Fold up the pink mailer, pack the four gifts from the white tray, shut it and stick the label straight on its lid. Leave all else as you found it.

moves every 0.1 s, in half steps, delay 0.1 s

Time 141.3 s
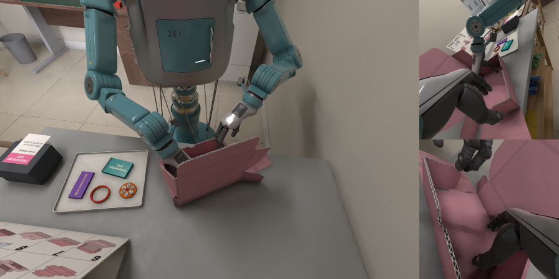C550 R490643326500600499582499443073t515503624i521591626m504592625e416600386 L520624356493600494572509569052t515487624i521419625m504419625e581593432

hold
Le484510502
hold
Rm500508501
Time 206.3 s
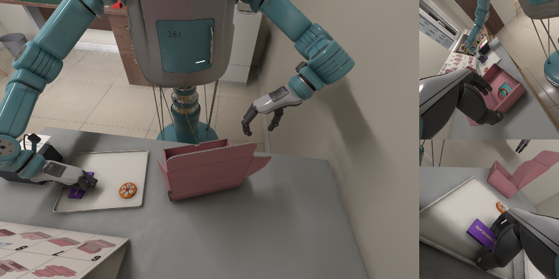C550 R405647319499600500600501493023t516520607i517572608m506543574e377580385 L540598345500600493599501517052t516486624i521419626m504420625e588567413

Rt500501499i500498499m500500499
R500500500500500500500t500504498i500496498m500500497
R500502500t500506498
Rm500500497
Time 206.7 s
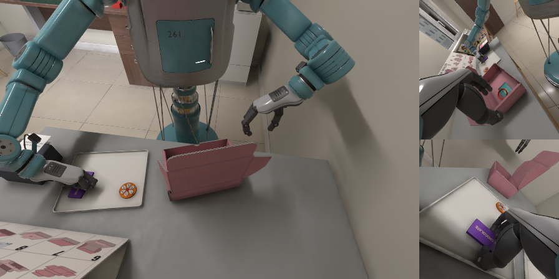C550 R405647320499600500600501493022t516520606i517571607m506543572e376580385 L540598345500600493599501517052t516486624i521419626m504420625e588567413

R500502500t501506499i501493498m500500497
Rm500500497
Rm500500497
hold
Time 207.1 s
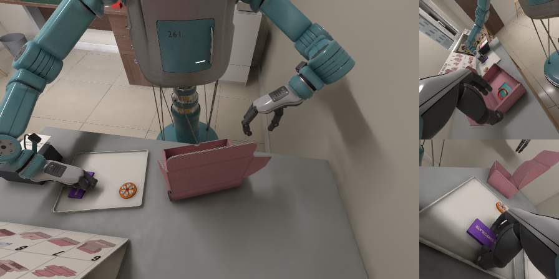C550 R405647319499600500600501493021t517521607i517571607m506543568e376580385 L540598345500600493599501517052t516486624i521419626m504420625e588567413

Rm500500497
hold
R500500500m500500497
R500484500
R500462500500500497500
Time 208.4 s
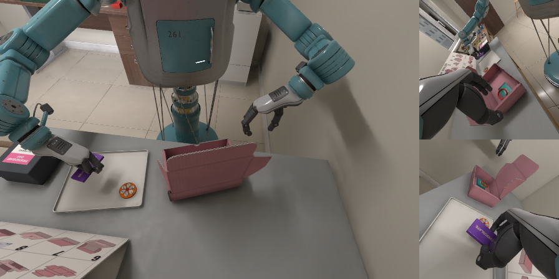C550 R419626324499600500595501470022t517521607i517571607m506544562e366575392 L540598345500600493599501517052t516486624i521419626m504420625e588567413

R572496520500538497500
R574496522500538497500
R574494522500538500500
R574494522500536500500
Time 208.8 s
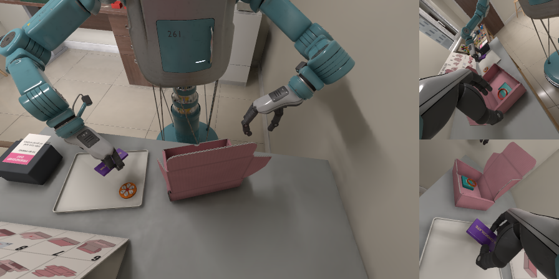C550 R435625328500600500584500445022t517521607i517571607m506544562e366576393 L540599345500600493599501517052t516486624i521419626m504420625e588567413

R574494519500536500500
R574496519500538500500
R574496519499538499500
R574494519499538499500
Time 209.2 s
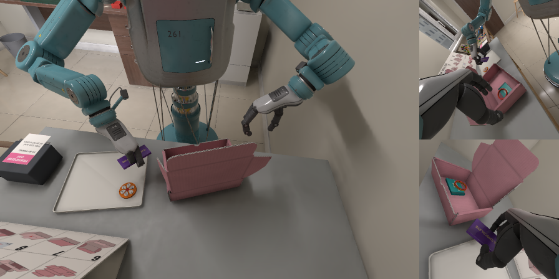C550 R450624333500600500566500425022t517521607i517571607m506544562e373583391 L540598345500600493599501517052t516486624i521419626m504420625e588567413

R578496518500538500500
R584496515500538500500
R593496508500536500500
R599500499500534500500
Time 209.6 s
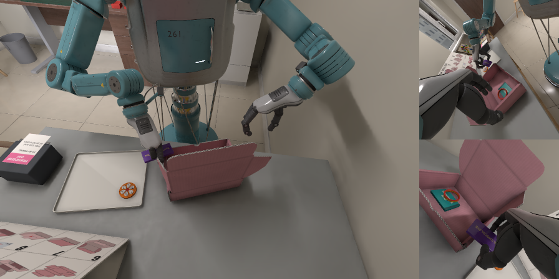C550 R467623336500600500543500410022t517521607i517571607m506544562e389593388 L540598345500600493599501517052t516486624i521419626m504420625e588567413

R596518488500528500500
R583534484500520500500
R549526487499510501500
R518510496
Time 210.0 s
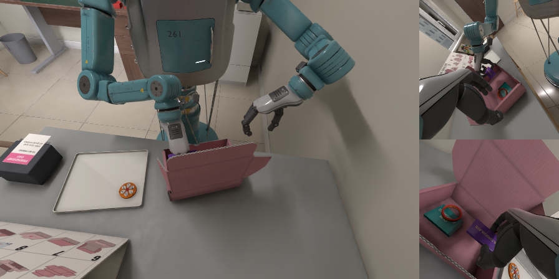C550 R486627334500600501526501403022t517521607i517571607m506544562e412599385 L540599345500600493599501517052t516486624i521419626m504420625e588567413

hold
Rt499505498m500501500
R499508499
R500536492
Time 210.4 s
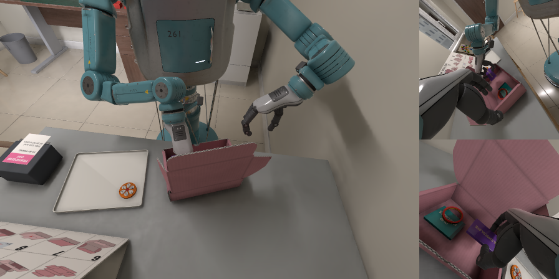C550 R487628334500600500525500403022t517521607i517571607m506545562e415599385 L540598345500600493599501517052t516486624i521419626m504420625e588567413

R501568484
R503582483500500497500
R503576486e502508510
R501558493
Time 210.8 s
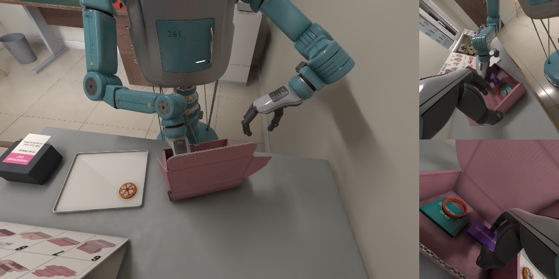C550 R487641331500600500525500403022t516521607i517571608m506545562e415601388 L540599345500600493599501517052t516486624i521419626m504420625e588567413

R500536497
R500516500
R500504500
hold
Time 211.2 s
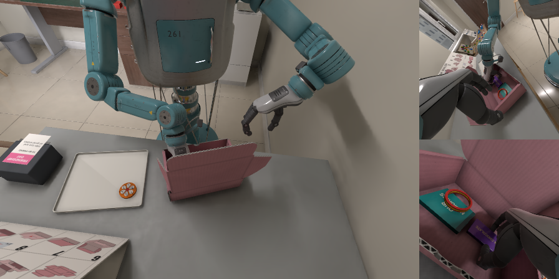C550 R487647330501600500525499403022t516521606i517571608m506545562e416602389 L540598345500600493599501517052t516486624i521419626m504420625e588567413

R500504500
R500500500
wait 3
Ri501494498
Rt500502499i501497499
Rt500499500i500501500
hold
Rt500497500i500502500
Rt498497500i500502500
Rt498496501i499505500m500500501
Rt500497501m500499505
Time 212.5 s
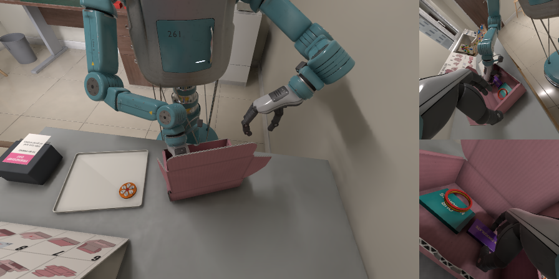C550 R487647330501600500525500403027t515518606i517574608m506545562e416602389 L540598345500600493599501517052t516486624i521419626m504420625e588567413

Rm500499506
Rm500500506
R500498500m500500506
R500468503m500499505
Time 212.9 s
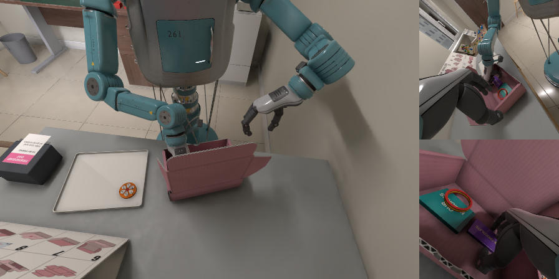C550 R487647330501600500525500403031t516516607i516578608m506545569e416602389 L540598345500600493599501517052t516486624i521419626m504420625e588567413

R496428507m500499504
R485406513
R470406516
R444430518501500501500
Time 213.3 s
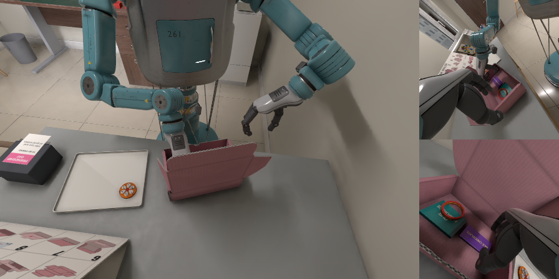C550 R485633332501600499525499403030t516516607i516578608m506543574e414600387 L540598345500600493599501517052t516486624i521419626m504420625e588567413

R418460521e425488505
R401484515
R394494503
R395502487
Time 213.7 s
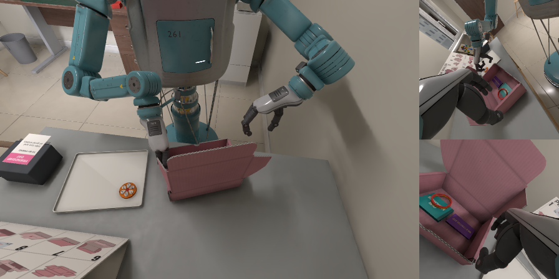C550 R468625335501600499525499403030t516516607i516578608m506544574e400598388 L540598345500600493599501517052t516486624i521419626m504420625e588567413

R398506476
R408512457
R422518440
R444532428
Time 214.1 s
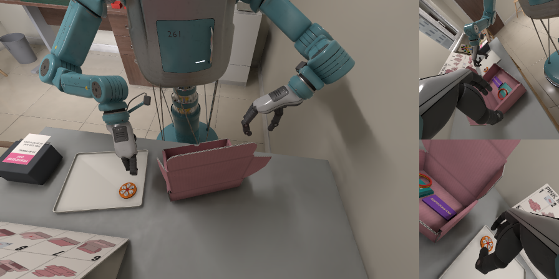C550 R448626328501600500526500403030t516516607i516578608m506544574e383593392 L540598345500600493599501517052t516486624i521419626m504420625e588567413

R465542427
R485534449
R497516480
hold
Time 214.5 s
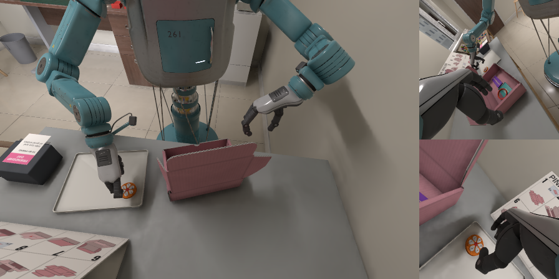C550 R441633316501600501525500403030t516516607i516578608m506544574e382591390 L540599345500600493599501517052t516486624i521419626m504420625e588567413

hold
hold
Rt501499502i500502504m500500503
R500500500t502494510i500509512m499503518
Rt503484515i502520516m498522540
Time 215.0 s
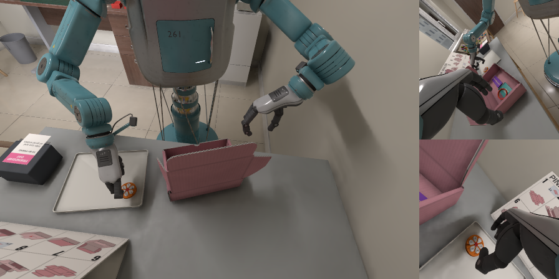C550 R442633316501600500525500403031t516515608i516579609m506543575e383591390 L540598345500600493599501517052t516486624i521419626m504420625e588567413

Rt497477513i505521512m498544545
Rt498480506i505515504m499553532
Rt499489501m500542512
Rt500496499i502502499m500523501
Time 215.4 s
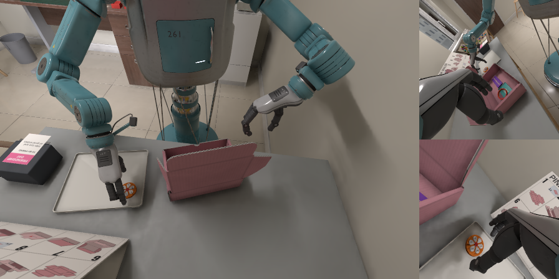C550 R442633316501600500525500403085t516493624i520604625m504583624e383591390 L540598345500600493599501517052t516486624i521419626m504420625e588567413

Rt499498500i501503499m500510499
Rm500504499
hold
R500502500t500501500i500499500m500499500
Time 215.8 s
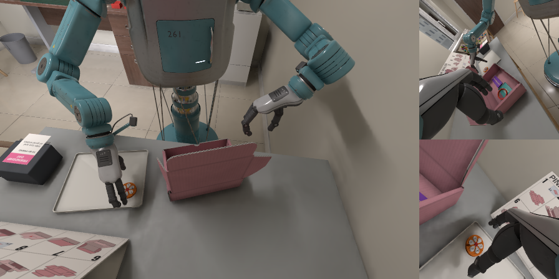C550 R442633316501600500525500403096t515488623i521603625m504606625e383591390 L540598345500600493599501517052t516486624i521419626m504420625e588567413

R503518500t500506501i500494500m500493500
R506538503t500512501i500490500m500488500
R506542503t500515501i500492499m500488500
R503534500499502501500t500512500i500492499m500488500
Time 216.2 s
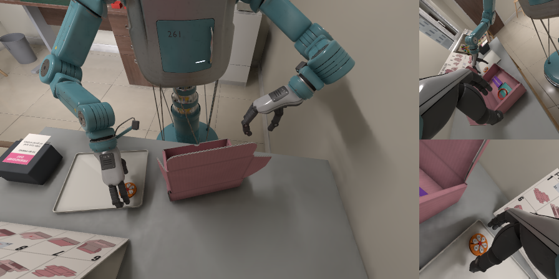C550 R442638316500600500525500403083t515497624i521594626m504597625e384592391 L540598345500600493599501517052t516486624i521419626m504420625e588567413

R503524500t500504500i500498500m500498500
R500520500t500502500i500499500m500499500e501500501
R500512500i500498500m500498500
R499506499m500497500
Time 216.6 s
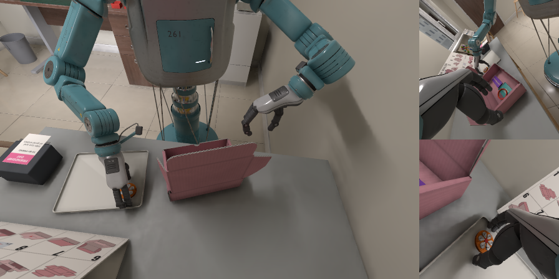C550 R443643316500600499525499403070t515505624i521590625m504590625e385594392 L540598345500600493599501517052t516486624i521419626m504420625e588567413

Rt500503500m500499500
Rt500508500i500497500m500498500
Rt500511500i500495500m500497500
Rt500512500i500494500m500495500
Rt500512500i500494500m500495500
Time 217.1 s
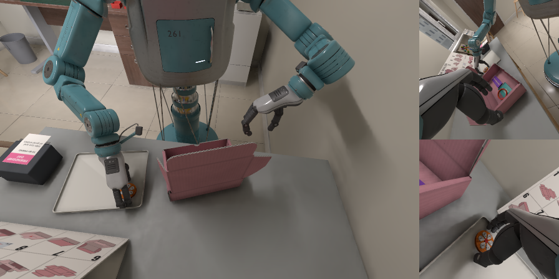C550 R443643316500600499525499403061t515509624i521584625m504587625e385593392 L540598345500600493599501517052t516486624i521419626m504420625e588567413

Rt500511499i500494500m500494500
Rt501510499i500494500m500495500
Rt501510499i500494500m500494500
Rt500509499i500493499m500495499
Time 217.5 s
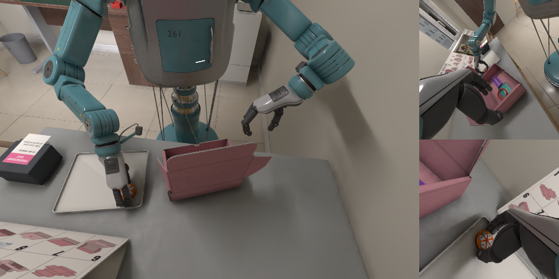C550 R443643316500600500525500403047t515517624i521579625m504581625e385593392 L540598345500600493599501517052t516486624i521419626m504420625e588567413

R499506501t500509499i500493499m500496500
Rt500510499i500492499
Rm500497500
hold
R500500500
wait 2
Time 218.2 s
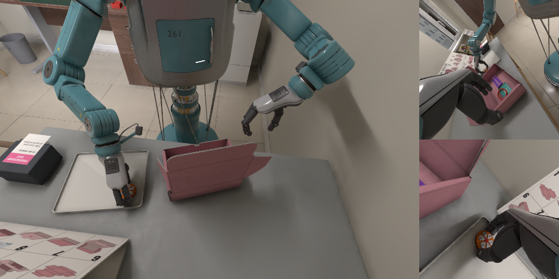C550 R443643316500600500525500403045t515518624i521577625m504579625e385593392 L540599345500600493599501517052t516486624i521419626m504420625e588567413

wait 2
R499504501496500499500t501505500i500497500m500498500
R497506503491500497500t500499500i500501500m500501500
hold
R499508501t500498500i500501500m500502500
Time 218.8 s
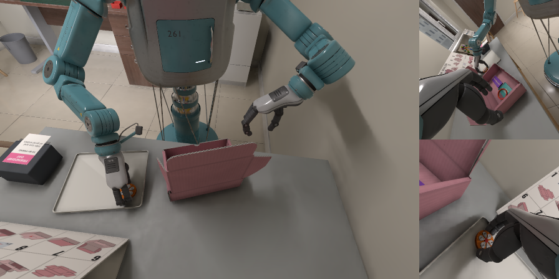C550 R443643316501600497525497403046t515518624i521578625m504579626e384594393 L540598345500600493599501517052t516486624i521419626m504420625e588567413

Rt500497500i500502500m500502500
hold
Rt499496500
Ri500499500m500499500
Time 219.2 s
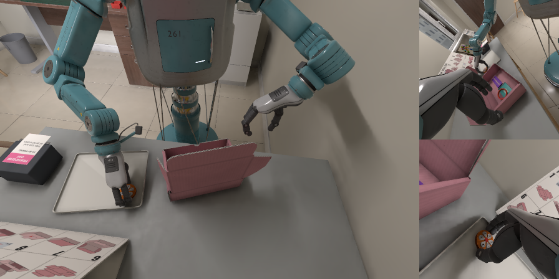C550 R443643316501600496525496403049t515517624i521581625m504582625e384594393 L540598345500600493599501517052t516486624i521419626m504420625e588567413

Rt499501501i500497500m500497500
Rt500503501i500495500m500495500
Ri500495500m500495500
Rt500499500i499500500m500499500
Rt500504499i499498500m500499499
Rt500506499i500497500
hold
Ri500496500m500497500
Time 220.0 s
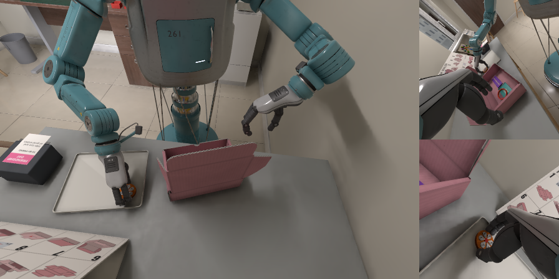C550 R443643316501600496525496403045t515518624i521578626m504579625e384594393 L540598345500600493599501517052t516486624i521419626m504420625e588567413

Rt500506499
hold
hold
R500500500
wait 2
Rt500507499i500496499
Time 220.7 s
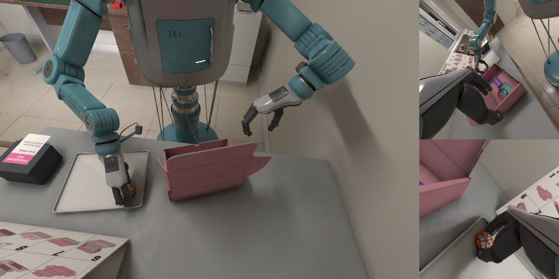C550 R443643316501600496525496403045t515518624i521577626m504578625e384594393 L540598345500600493599501517052t516486624i521419626m504420625e588567413

R500504500503500500500t500504500i500498500m500499500
R500508500507500501500t500501500i500499500m500499500
R500508500510500504500t500499500i500501500m500501500
R500508500t500499500i500502500m500502500
Rt500498500i500502500m500502500
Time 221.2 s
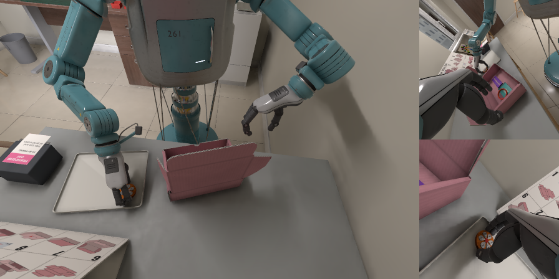C550 R443643316500600499525499403047t515517624i521578626m504579625e385594392 L540598345500600493599501517052t516486624i521419626m504420625e588567413

R499506501503500500500t500498500i500503500m500503500
Rt500498500i500503500m500503500
Ri500504500m500503500
hold
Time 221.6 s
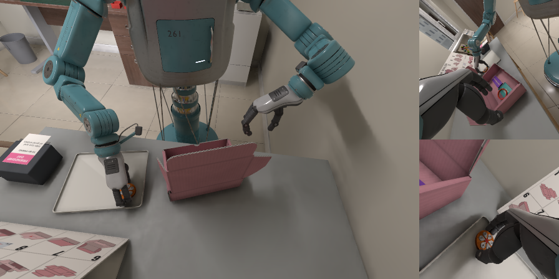C550 R443643316500600500525500403051t515514624i521579625m504581625e385593392 L540598345500600493599501517052t516486624i521419626m504420625e588567413

Rt500505500i500496500m500496500
hold
Rt500505500i500495500
Rt500499500i499500500m501500500
Rt500504500i500497500m500499500
Rt500508499i500495500m500498500
Rt501511498i500493499m500497499
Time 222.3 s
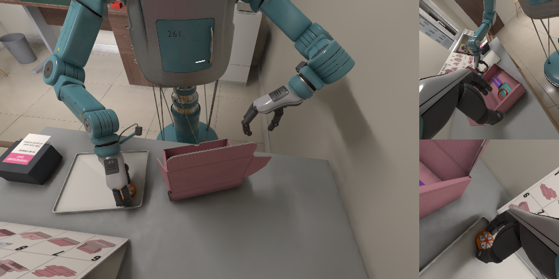C550 R443643316500600500525500403047t515517624i521579625m504579625e385593392 L540598345500600493599501517052t516486624i521419626m504420625e588567413

Rm500496499
Rt500510499i500492499m500495499
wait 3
R499498501
R500492500500500500500
R501484499
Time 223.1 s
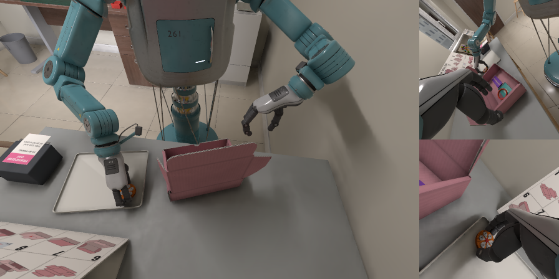C550 R443643316500600501525501403045t515518624i522577625m504579625e385593392 L540598345500600493599501517052t516486624i521419626m504420625e588567413

R500482500
R500482500t501507499i499494499m500496500
R501482499t501505499
R501488499t501504500
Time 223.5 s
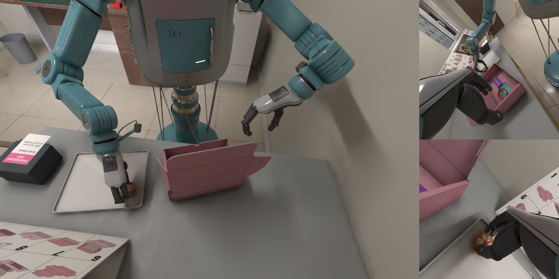C550 R443639316500600501525501403033t515525624i521572625m504575624e385593391 L540598345500600493599501517052t516486624i521419626m504420625e588567413

Rt500505499
Ri500496500m500498500
Rt500506499
R500498500m501497500
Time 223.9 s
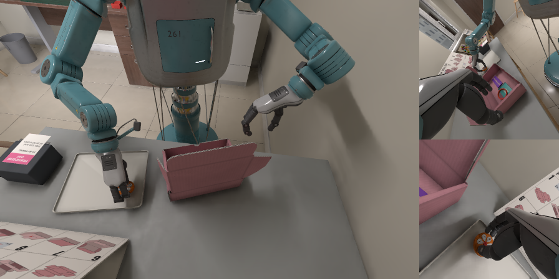C550 R443638316500600501525501403032t515525624i521571625m504574625e384592391 L540598345500600493599501517052t516486624i521419626m504420625e588567413

R500482500
R500462500
R501448499
R503442503t501507498i500496499
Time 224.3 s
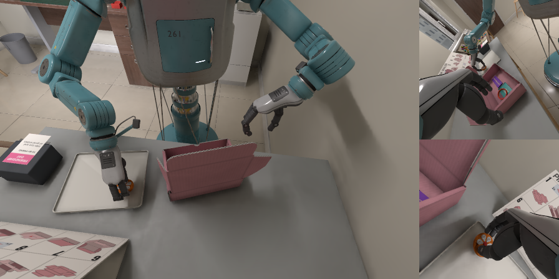C550 R443634316500600501525501403032t515525624i521571625m504573625e384591390 L540598345500600493599501517052t516486624i521419626m504420625e588567413

R513446518
R523454537
R534470551
R542486555
